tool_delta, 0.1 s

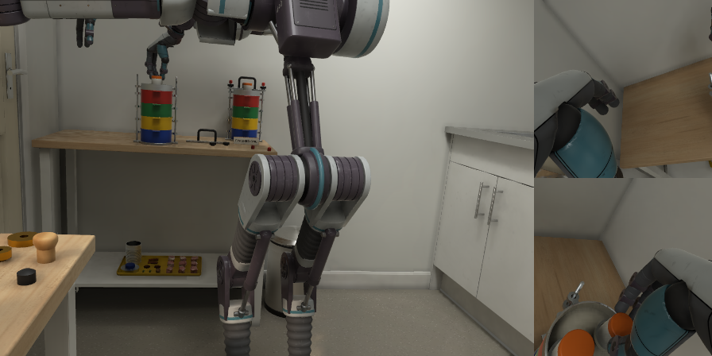R -435 -25 1768, -2 100 2, -78 -2 62, 30, tips 21 32 154, 31 83 155, 6 81 154. L -625 -112 1551, 0 100 0, 47 0 -88, 119, tips 21 23 147, 30 -140 148, 6 -140 149. Base. Camera 1023, 1 20 98, 100 -7 0

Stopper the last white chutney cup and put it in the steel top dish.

R500500502500500500502t500499499i500502500m500502500 L500500500t500500500i500501500m500500500 B500500500
